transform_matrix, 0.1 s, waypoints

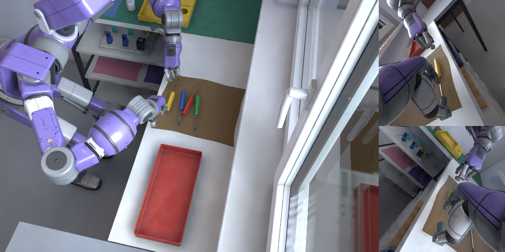R 462 -96 792, 15 3 -99, -2 100 3, 18, tips 17 24 106, 17 71 108, 6 44 74, -10 40 66. L 467 110 792, 15 -2 -99, -10 99 -3, 19, tips 17 -23 107, 17 -70 108, 7 -44 74, -10 -40 66. Camera 758 -858 1970, -12 53 -84, 97 23 1
right matrix: -0.989 -0.018 0.149 0.462 -0.014 1.000 0.028 -0.096 -0.150 0.026 -0.988 0.792; gripper: 0.018; thumb: 0.017 0.024 0.106; index: 0.017 0.071 0.108; middle: 0.006 0.044 0.074; ring: -0.010 0.040 0.066
left matrix: -0.984 -0.102 0.147 0.467 -0.106 0.994 -0.016 0.110 -0.145 -0.032 -0.989 0.792; gripper: 0.019; thumb: 0.017 -0.023 0.107; index: 0.017 -0.070 0.108; middle: 0.007 -0.044 0.074; ring: -0.010 -0.040 0.066

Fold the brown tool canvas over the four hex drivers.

right matrix: -0.989 -0.018 0.149 0.462 -0.014 1.000 0.028 -0.095 -0.150 0.025 -0.988 0.791; middle: 0.006 0.043 0.074; ring: -0.010 0.041 0.066
left matrix: -0.989 0.000 0.147 0.465 -0.005 0.999 -0.032 0.116 -0.147 -0.033 -0.989 0.793; index: 0.016 -0.070 0.108; middle: 0.007 -0.044 0.073; ring: -0.010 -0.040 0.065
